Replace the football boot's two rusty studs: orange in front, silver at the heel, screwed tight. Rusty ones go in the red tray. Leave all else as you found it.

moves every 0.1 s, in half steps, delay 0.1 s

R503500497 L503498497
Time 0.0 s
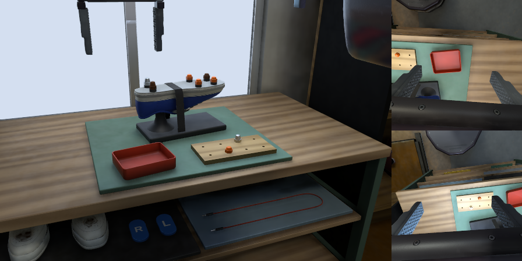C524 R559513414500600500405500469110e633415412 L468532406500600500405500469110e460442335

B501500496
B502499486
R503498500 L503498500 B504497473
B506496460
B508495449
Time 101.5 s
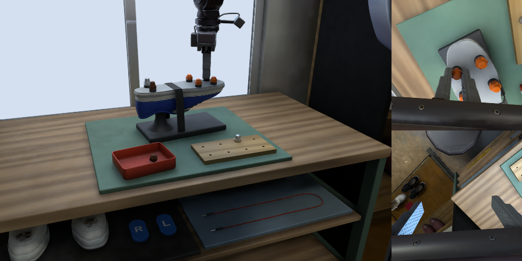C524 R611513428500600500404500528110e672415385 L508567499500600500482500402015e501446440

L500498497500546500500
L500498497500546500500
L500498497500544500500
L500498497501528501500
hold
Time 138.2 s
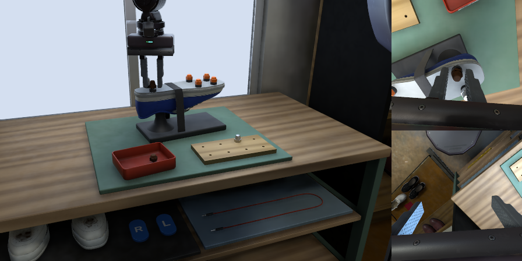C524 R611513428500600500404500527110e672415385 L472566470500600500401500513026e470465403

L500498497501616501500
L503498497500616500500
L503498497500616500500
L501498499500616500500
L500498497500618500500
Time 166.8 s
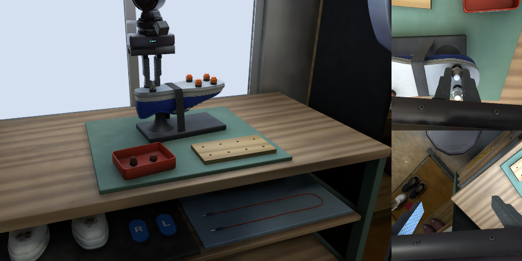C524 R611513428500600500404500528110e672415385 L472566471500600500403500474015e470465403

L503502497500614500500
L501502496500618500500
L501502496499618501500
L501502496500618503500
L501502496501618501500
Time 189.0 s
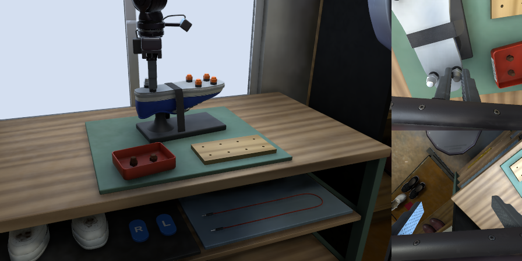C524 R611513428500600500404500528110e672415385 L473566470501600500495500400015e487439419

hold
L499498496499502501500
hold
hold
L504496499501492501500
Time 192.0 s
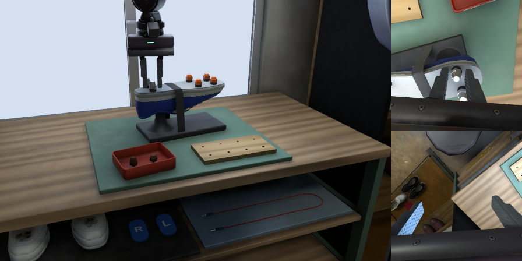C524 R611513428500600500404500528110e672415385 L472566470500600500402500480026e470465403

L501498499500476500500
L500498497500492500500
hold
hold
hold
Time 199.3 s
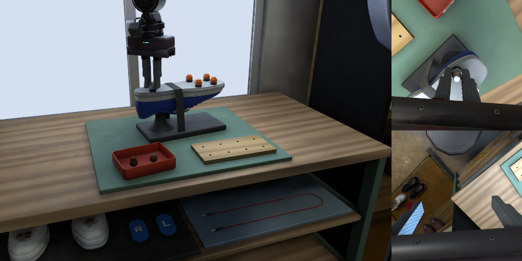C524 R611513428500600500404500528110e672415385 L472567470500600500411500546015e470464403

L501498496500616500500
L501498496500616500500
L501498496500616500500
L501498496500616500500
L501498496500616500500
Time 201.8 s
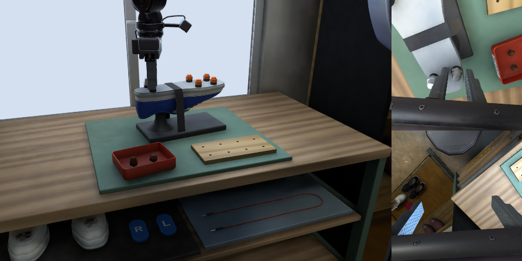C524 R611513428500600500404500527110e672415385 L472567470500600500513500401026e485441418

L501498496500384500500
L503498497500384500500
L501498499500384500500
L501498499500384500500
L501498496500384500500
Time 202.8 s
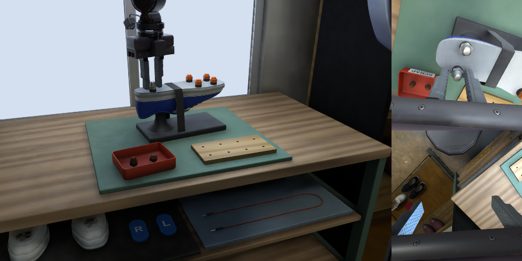C524 R611513428500600500404500527110e672415385 L472567470500600500562500578026e472458406

L500498497501394501474
L501496496500432500500
L503498497500472500500
hold
hold
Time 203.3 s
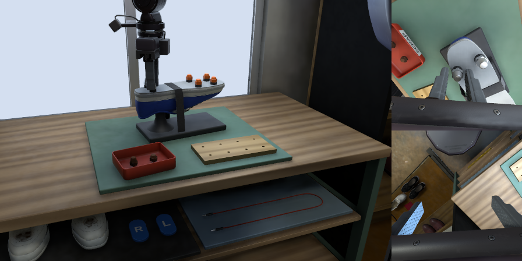C524 R611513428500600500404500528110e672415385 L473567470500600500513500599016e471460405

L500498497500500500500
hold
hold
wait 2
L500498497500526500500
L500498497500554500500
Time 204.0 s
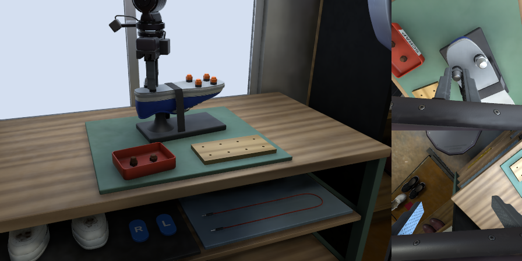C524 R611513428500600500404500528110e672415385 L473567470500600500522500598015e471460405

L500498497500578500500
L500498497500598500500
L500498497500606500500
L500498497500608500500e514476517
L500498497500608500500
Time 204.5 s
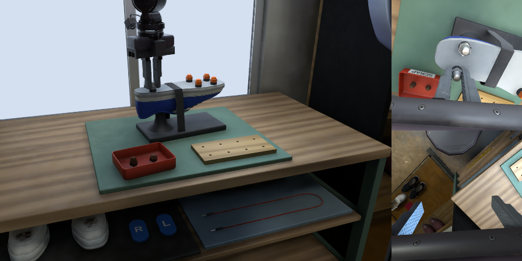C524 R611513428500600500404500527110e672415385 L472567470500600500585500553015e473457407

L500498497500608500500
L500496497500608500500
L500496497500608500500
L500496497500608500500
L501496496500604500500
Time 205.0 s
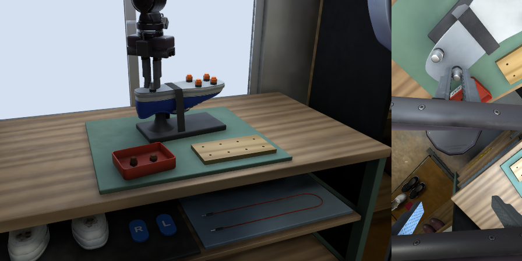C524 R611513428500600500404500527110e672415385 L472567470500600500583500444015e479448412

L501496496500586500500
L503496497500568500500
L503496497500558500500
L501496496500552500500
L501496496500540500500
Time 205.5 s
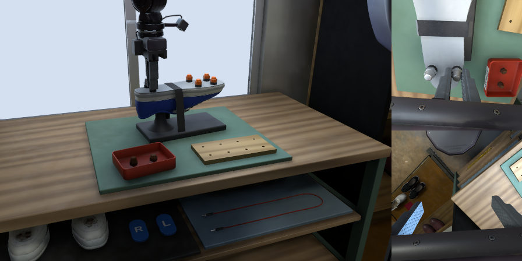C524 R611513428500600500404500527110e672415385 L472567470500600500531500405015e483443416

L501496496500528500500
L501496496500516500500
hold
hold
L501496496500516500500
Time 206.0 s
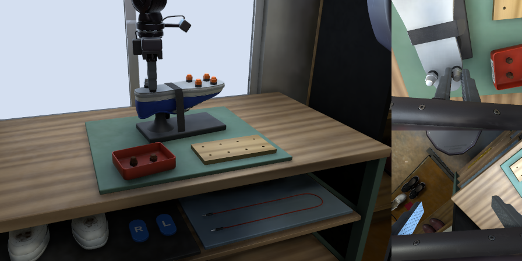C524 R611513428500600500404500528110e672415385 L472567470500600500518500402015e484442417

L501496496500530500500
L503496497500526500500
hold
hold
L503496497500508500515
hold
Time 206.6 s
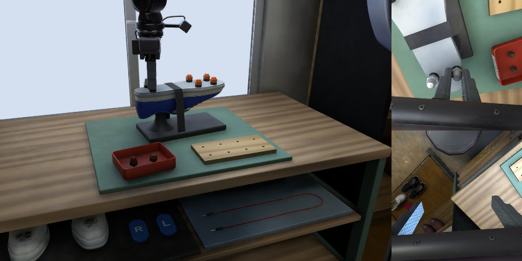C524 R611513428500600500404500527110e672415385 L472567470500600500506500400015e485441418

hold
hold
L501498496
hold
L500496497
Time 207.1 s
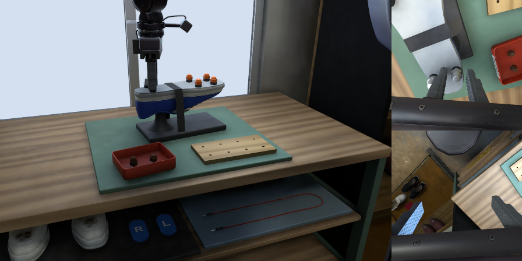C524 R611513428500600500404500528110e672415385 L473567470500600500503500400030e486441418

L500484497
L501470496
L503448494
L510430490500498500508
L523426478500492500500
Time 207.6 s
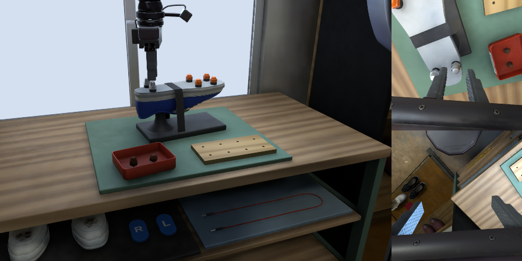C524 R611513428500600500404500528110e672415385 L473558470500600500503500400030e488437415

L536430463500488500517e511462442
L545436454500486500500e492480425
L546446453500486500511e479498423
L535460464500488500500e478508443
L522476476e482514467
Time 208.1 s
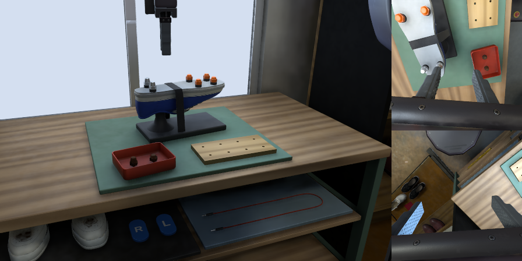C524 R611513428500600500404500527110e672415385 L483540459500600501516501401050e487429394

L512490489499498499500e489510488
L506496497e496506501
hold
hold
hold
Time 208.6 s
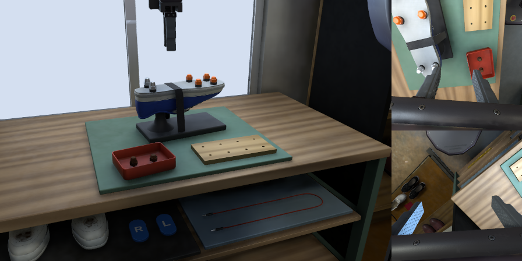C524 R611513428500600500404500528110e672415385 L485539458500600500516500401050e486430392

hold
hold
hold
hold
hold
L501498496
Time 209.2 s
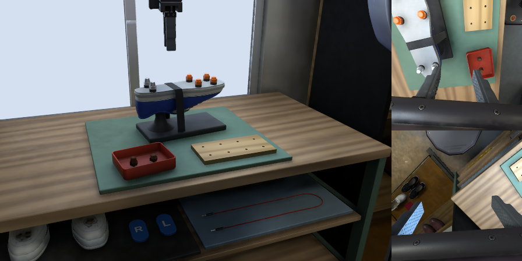C524 R611513428500600500404500527110e672415385 L485539458500600500516500401050e486430392

hold
hold
hold
hold
hold
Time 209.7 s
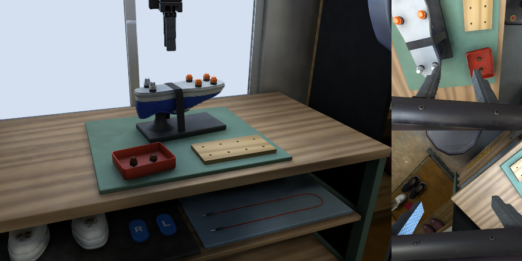C524 R611513428500600500404500527110e672415385 L485539458500600500516500401050e486430392

done
